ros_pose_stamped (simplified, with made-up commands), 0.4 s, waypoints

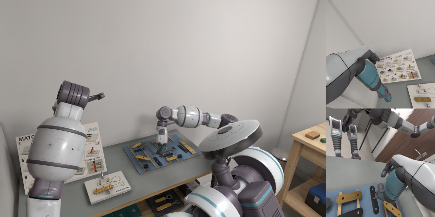R 621 -102 91, 0 8 -100, -62 78 6, 13, tips 24 35 133, 26 82 135, 8 54 92. L 659 397 449, 24 -8 -97, -97 -4 -24, 119, tips 22 14 152, 30 -130 154, 6 -130 154. Base. Camera -164 690 884, 64 -65 -40, -70 -71 3
right_pose: {position: {x: 0.6205, y: -0.1020, z: 0.0908}, orientation: {x: -0.327, y: 0.944, z: 0.036, w: 0.014}}
right_gripper: {position: 0.0133}
right_thumb: {thumb_x: 0.0238, thumb_y: 0.0346, thumb_z: 0.1327}
right_index: {index_x: 0.0257, index_y: 0.0822, index_z: 0.1350}
right_middle: {middle_x: 0.0083, middle_y: 0.0543, middle_z: 0.0923}
left_pose: {position: {x: 0.6592, y: 0.3968, z: 0.4492}, orientation: {x: -0.710, y: 0.692, z: -0.116, w: 0.056}}
left_gripper: {position: 0.1190}
left_thumb: {thumb_x: 0.0215, thumb_y: 0.0137, thumb_z: 0.1519}
left_index: {index_x: 0.0299, index_y: -0.1296, index_z: 0.1536}
left_middle: {middle_x: 0.0058, middle_y: -0.1301, middle_z: 0.1545}
base: {forward: 0.0000, left: 0.0000, turn_left: 0.000}

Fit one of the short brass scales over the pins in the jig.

right_pose: {position: {x: 0.6112, y: -0.1727, z: 0.0860}, orientation: {x: -0.529, y: 0.848, z: 0.017, w: -0.004}}
right_thumb: {thumb_x: 0.0237, thumb_y: 0.0345, thumb_z: 0.1327}
right_index: {index_x: 0.0254, index_y: 0.0821, index_z: 0.1349}
right_middle: {middle_x: 0.0080, middle_y: 0.0545, middle_z: 0.0921}
left_pose: {position: {x: 0.6592, y: 0.3970, z: 0.4492}, orientation: {x: -0.711, y: 0.692, z: -0.116, w: 0.056}}
base: {forward: -0.0001, left: -0.0001, turn_left: 0.000}
